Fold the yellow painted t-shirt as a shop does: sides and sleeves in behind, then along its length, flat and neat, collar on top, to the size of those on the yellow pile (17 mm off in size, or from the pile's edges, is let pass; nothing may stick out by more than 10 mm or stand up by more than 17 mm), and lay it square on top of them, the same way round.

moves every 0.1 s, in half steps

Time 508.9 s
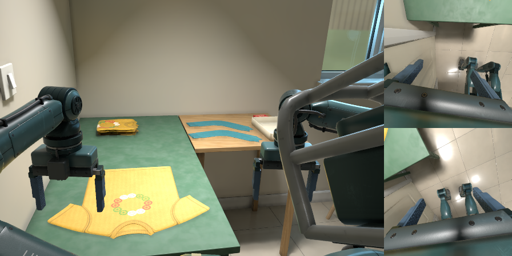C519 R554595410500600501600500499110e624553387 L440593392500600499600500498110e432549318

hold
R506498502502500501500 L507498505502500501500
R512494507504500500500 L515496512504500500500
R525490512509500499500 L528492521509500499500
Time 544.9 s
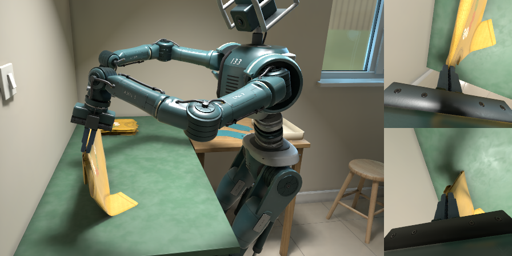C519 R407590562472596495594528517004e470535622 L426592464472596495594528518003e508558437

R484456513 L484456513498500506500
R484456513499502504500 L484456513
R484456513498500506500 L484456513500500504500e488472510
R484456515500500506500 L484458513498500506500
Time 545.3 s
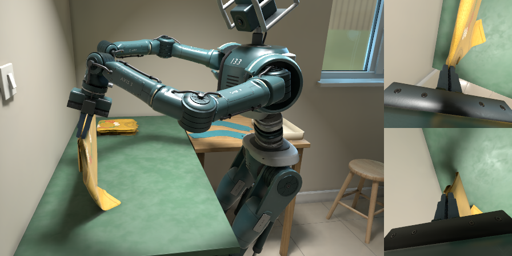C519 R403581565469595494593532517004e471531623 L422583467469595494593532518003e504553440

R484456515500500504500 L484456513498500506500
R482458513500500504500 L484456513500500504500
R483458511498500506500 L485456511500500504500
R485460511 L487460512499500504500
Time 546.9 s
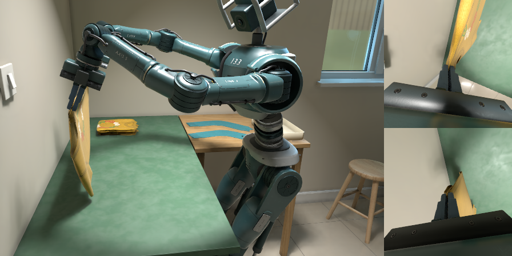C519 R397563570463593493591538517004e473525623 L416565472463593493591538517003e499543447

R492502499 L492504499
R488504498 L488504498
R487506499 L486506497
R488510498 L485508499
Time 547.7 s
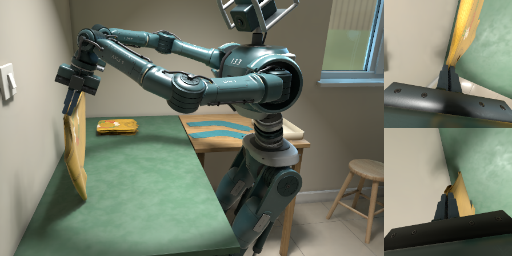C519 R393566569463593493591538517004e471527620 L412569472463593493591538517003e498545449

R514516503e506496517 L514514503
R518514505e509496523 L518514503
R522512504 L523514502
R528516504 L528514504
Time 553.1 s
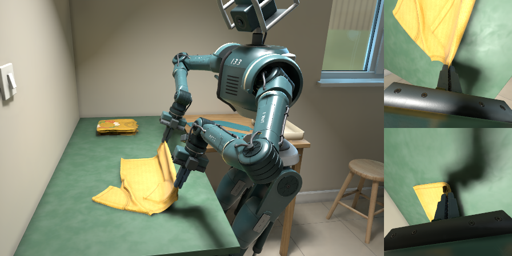C519 R474633584463593493591538516004e491553658 L493635487463592493591538517003e542578422

R536540505 L536542507
R536540505 L536542507
R534542507 L534540507
R529538507 L530538505
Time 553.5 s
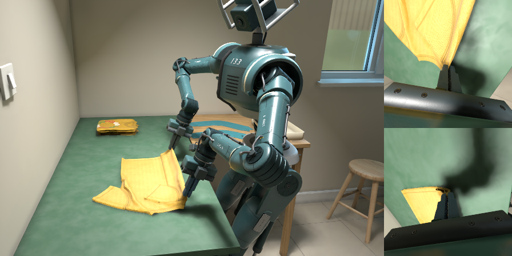C519 R482642586463593493591537516004e492559657 L500643488462592493591538517003e546580422

R526534506 L524534505
R522528504 L520530503
R518524503 L516524502
R514518503 L514518503
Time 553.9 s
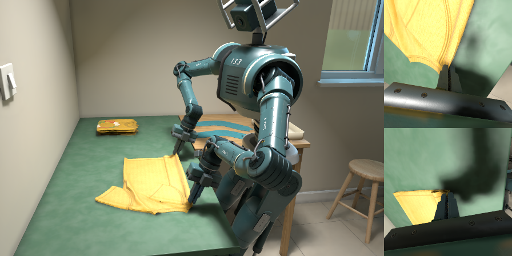C519 R486647586463593493591538516004e492564657 L505649489462592493591538517003e549583423

R510514502e510518502 L508512501
L504508500
hold
L500500500
hold
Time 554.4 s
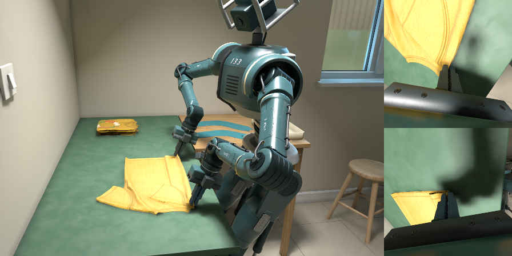C519 R487649586463593493591537516004e494566657 L506651489463592493591538517003e549584423

hold
hold
R500498500502500501518 L500498500500500500519
R500496500 L500496500501498498500
R502490501501500496500 L502490501502498494500
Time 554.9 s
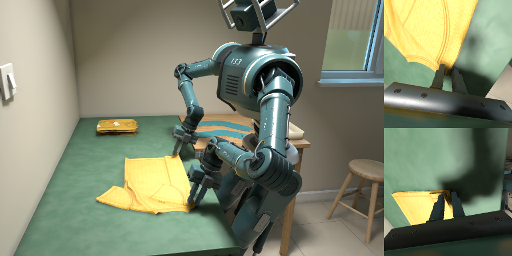C519 R487648586463593494591537516021e493566657 L506650489464593493591537518022e549584423

R504484501502500490500 L504484501502500490500
R504476501502500484500 L504476500501502485500
R502472501503500482503 L502472501503500482500
R494470498503500480500 L496470499503500480500
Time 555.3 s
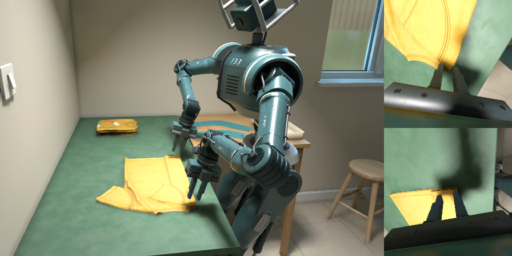C519 R487643587474597496595526517025e493562658 L506645489474597495595526518022e547581423

R491470496503500480500 L492470499503500480504
R488476498502500484500 L488474498505500482500
R488482498502500488500 L488480498503500486500
R492490499501500492500
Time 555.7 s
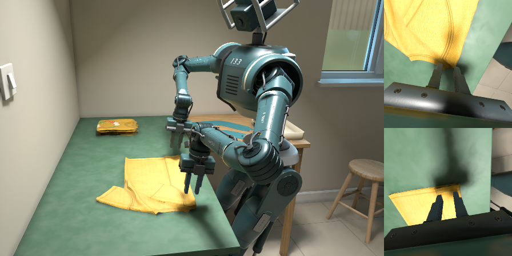C519 R485638586485599497597515518025e491557658 L504640489486599497597515518026e543578422

hold
L500500500
hold
R500500500
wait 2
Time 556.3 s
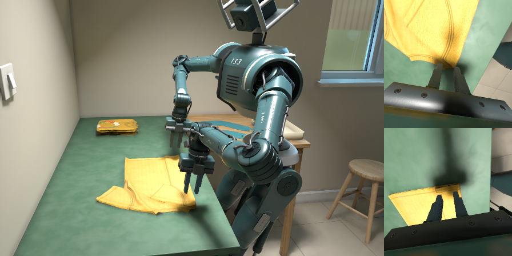C519 R485638586486599497597514518025e491556658 L504640489486599497597514518026e542578422

R494492498500500500503 L491492501501502498500
R488484498501500498506 L480482503501504496505
R480476497501500496500 L464470505500508496500
R472470496500500496503 L452460507500510494505
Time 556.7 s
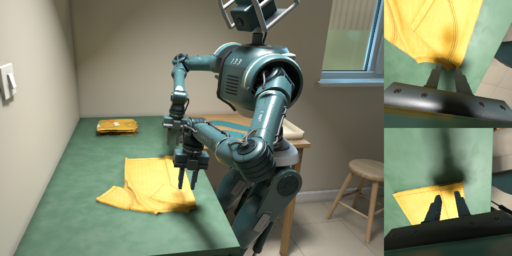C519 R482634586488599498598512518034e491554658 L498635490489599498598512514035e539577423

R466464493500500494500 L443454508500512494500
R462462494502500494500 L439454509500514494500
R460464491502500494500e485474488 L434458509500514494500
R460466491500500494500e487476489 L434462509500514494500
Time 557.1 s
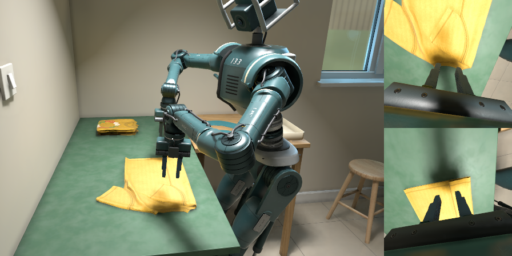C519 R474626584492600499598508518034e489549656 L484626492494600499600507505035e528575427

R459468491500500496500e487478489 L434468511500516496500
R458470492501500496503 L431470512499516497500e449484528
R456470492501500496500 L431472512499516497500
R454472491 L431474512499516497500
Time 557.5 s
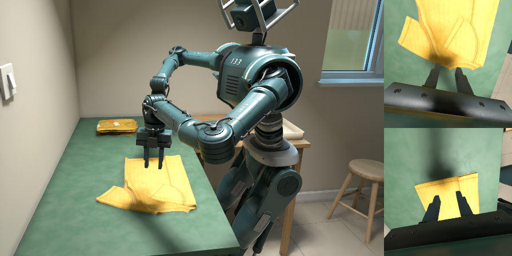C519 R465619582496600499598505518037e486545653 L470619494497600499600503492035e517571433

R453476493501500498500 L430476514501518498500
R450476490500500496500 L429474513501518498500
R450478490 L429478513501518498500
R450478490501500498500 L428480515501520498500
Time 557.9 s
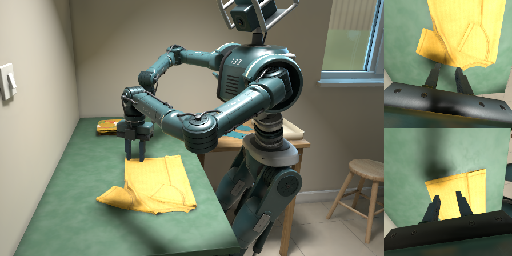C519 R454614580498600499598502518037e483543649 L454614497499600500598501479035e507568442

R449478489501500498500 L427482517500520500500
R447480488501500498500 L425484516500520500500
R449484489 L430490516500520500500
R454488491 L437492514499518502500
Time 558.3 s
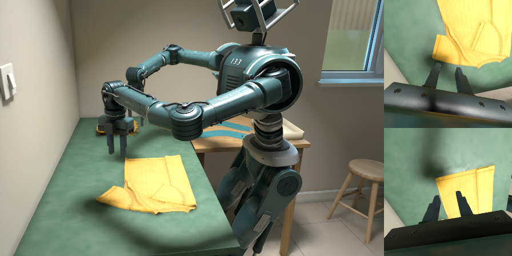C519 R443610578499600500598501518037e479542644 L439611500500600500593500464035e498564453

R466490493500500500500 L451496511499514502500
R476492495 L467498509499508502500
R486496497 L483500504499504502500
hold
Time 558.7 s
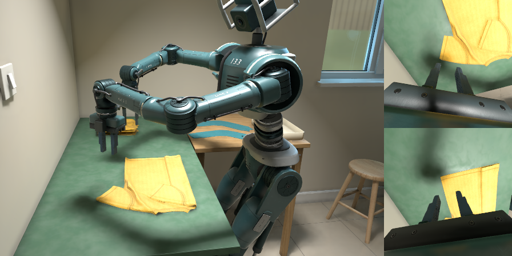C519 R438609577500600500598500518037e477542640 L433611502500600500591500459035e494562459

hold
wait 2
R500502500
R500510500e500504500 L500508500e498504499
R500524500e500518500 L500522500e498518499
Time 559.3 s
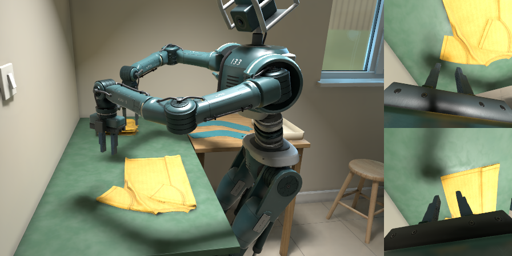C519 R439610577499600500598501518037e477542640 L433612502499600500591501459035e494563459

R500536500e500536500 L499538497e500536500
R500548500e498546499 L500550500e502544501
R499546502e498542499 L500546500e500540500
R500542500e500538500 L500542500e500540500
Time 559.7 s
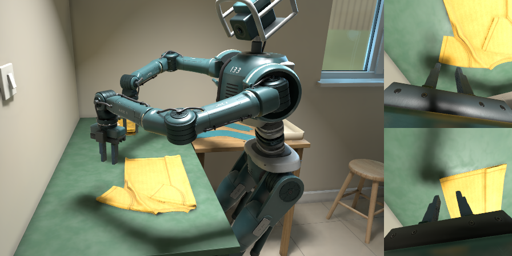C519 R438619577499600500598501518037e477551640 L433621502499600500591501459035e495571459

R502540501e500540500 L500538500e500540500
R500538500e500538500 L500538500e500538500
R500538500e500538500 L500538500e500538500
R500536500e500538500 L500536500e500538500
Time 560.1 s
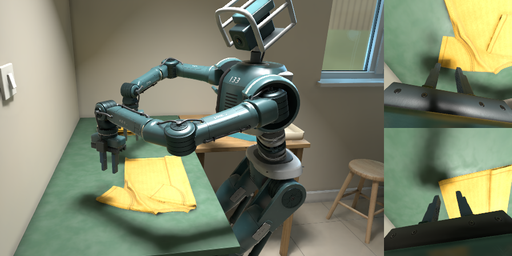C519 R439627577499600500598501518037e477559640 L433629502499600500591501459035e495579459

R500536500e500538500 L500538500e500538500
R500530500e500536500 L500532500e498534499
R500518500e500526500 L500518500e498524499
hold
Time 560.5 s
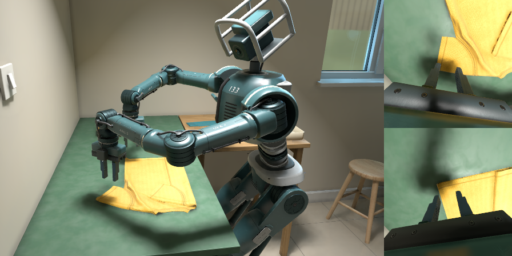C519 R439634577500600500598500518037e477566640 L433636502499600500591500459035e494587459

hold
hold
hold
hold
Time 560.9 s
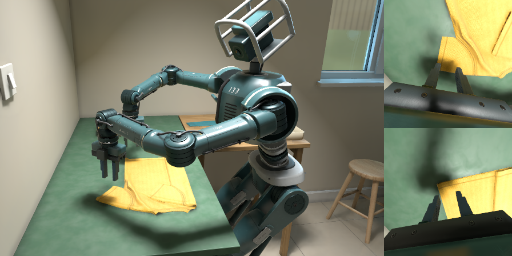C519 R439634577499600500598501518037e477566640 L433636502499600500591501459035e494586459

R500506500 L500506500
R500510500 L498510499
R498516499 L498516499
R498520499 L498522499
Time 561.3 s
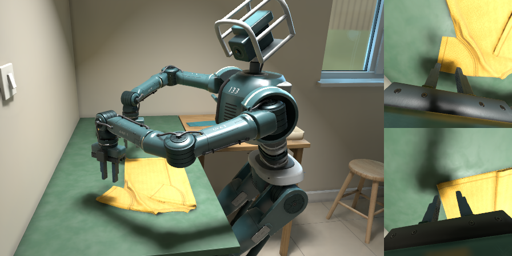C519 R438636577499600500598501518037e477567640 L432638502499600500591501459035e494587459

R497528501 L497528497
R496532500 L495532496
R496534500 L494532498
R496534500 L494534498
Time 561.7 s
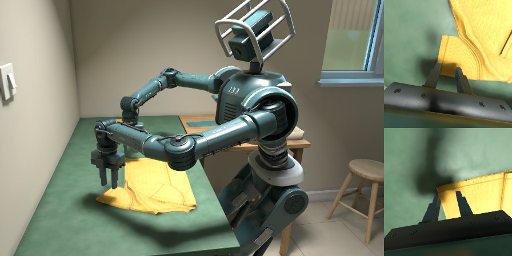C519 R437642577499600500598501518037e476570639 L432644501499600500591501459035e495590460

R498534499 L494534498
R498532499 L494534498
R496530500 L496528499
R496524500 L496524499
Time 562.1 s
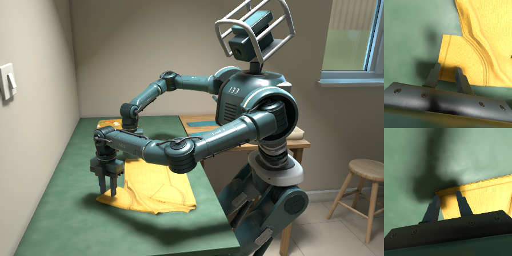C519 R437649576499600500598501518037e476574638 L431651501499600500591501459035e495593462

R498518499 L496518499
R500512500 L498512499
R500506500500500500497
R500504500500500500509
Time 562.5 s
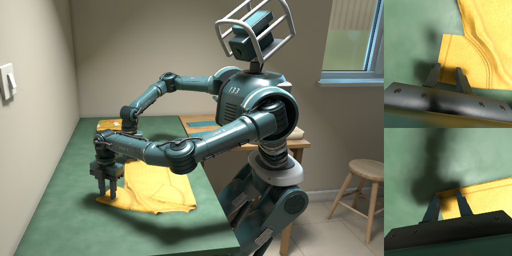C519 R437651576499600500598501518036e476575637 L430653500499600500591501459035e495594462

R500504500500500500490
hold
hold
R499504502500500500509
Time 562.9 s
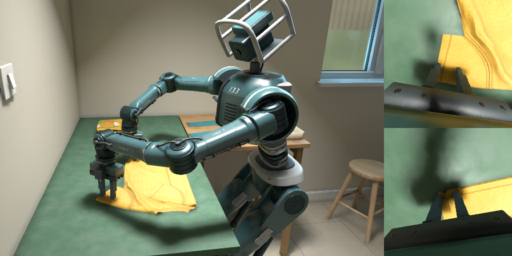C519 R437651576499600500598501518027e476575637 L430653500499600500591501459035e495594462

hold
hold
hold
R500504500500500500494 L500504500500500500495
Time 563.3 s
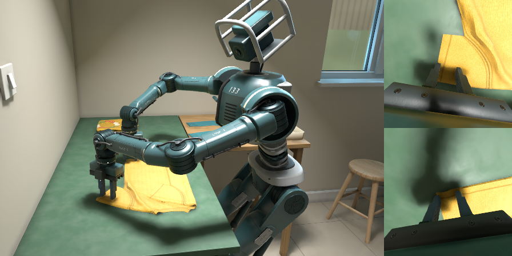C519 R436651576499600500598501518036e476575637 L430653500499600500591501459035e495594462

hold
L500506500
hold
R500506500501500498497 L500506500500500500497
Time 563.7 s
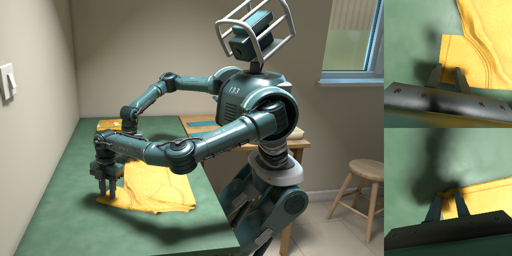C519 R437651576499600500598501518030e476575637 L430653500499600500591501459030e495594462

hold
R499504502500500500500
hold
R500504500500500500496 L500506500501500498496
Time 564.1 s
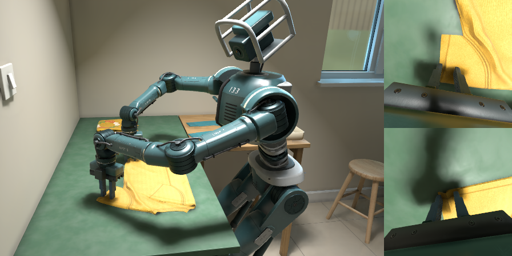C519 R436651576500600500598500518027e475575637 L430653501499600500591501459027e495594462

hold
L500506500500500500500
hold
R500504500500500500497 L500506500500500500496
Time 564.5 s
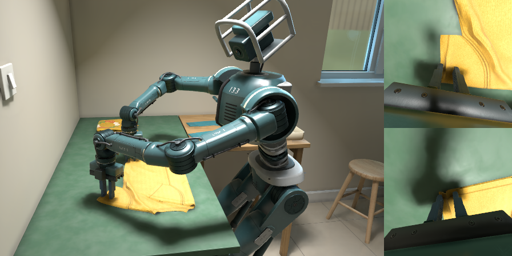C519 R437651576500600500598500518023e475575637 L430653501499600500591501459024e495594463

hold
hold
hold
R499504502500500500495 L500506500500500500497
hold
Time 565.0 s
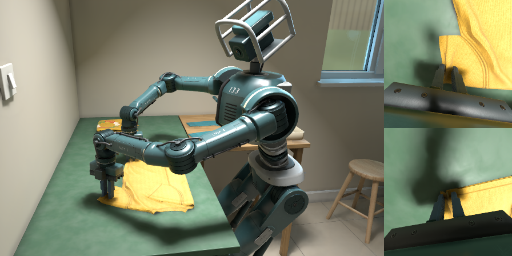C519 R437651576500600500598500518016e475575637 L430653501499600500591501459017e495594463

hold
hold
R500506500500500500497 L501506498500500500495
hold
hold
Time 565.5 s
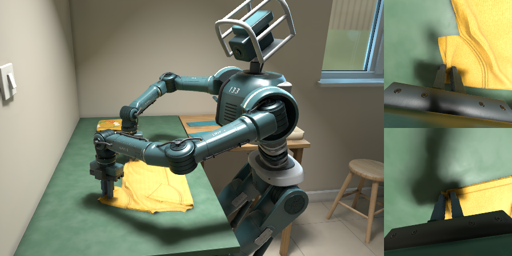C519 R437651576499600500598501518014e475575637 L430653501499600500591501459013e495594462

hold
R500504500500500500493 L500506500501500498494
L500506500501500498494
hold
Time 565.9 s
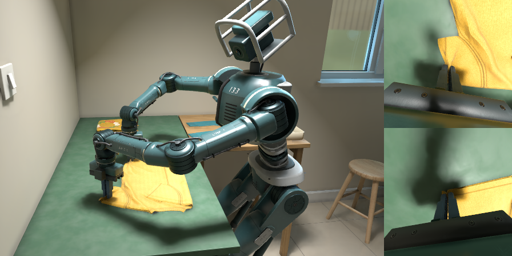C519 R436651576499600500598501518005e475575637 L430653501499600500591501459005e495594463

R499506502500500500504 L500506500498500499503
R499506502500500500495 L500506500498500499495
hold
hold
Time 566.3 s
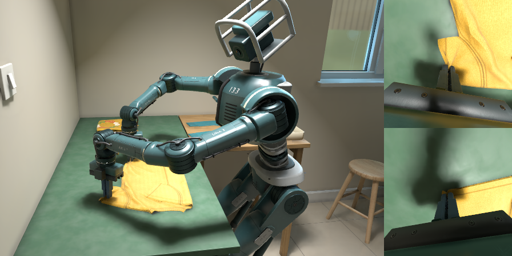C519 R436651576499600500598501518003e475575637 L430653501499600500591500459004e495594463

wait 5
R502502501 L502498501
R502500501 L502492501498498499500
R500498500 L502484501496496499500
R502494501 L504478501496496499500
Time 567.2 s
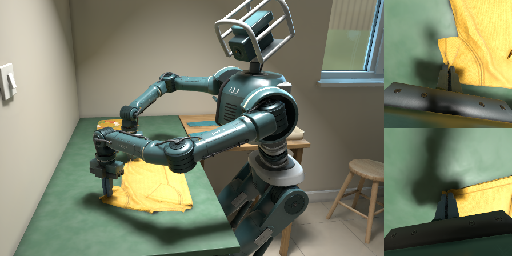C519 R437651576499600500598501518003e476575638 L430651501500600498592499460004e495593463

R502492501499500502500 L506474502494496498500
R502492501500500504500 L508470501493492497500
R502490501500500504500 L512466502493490497500
R504490501499500504500 L515464501491488496500
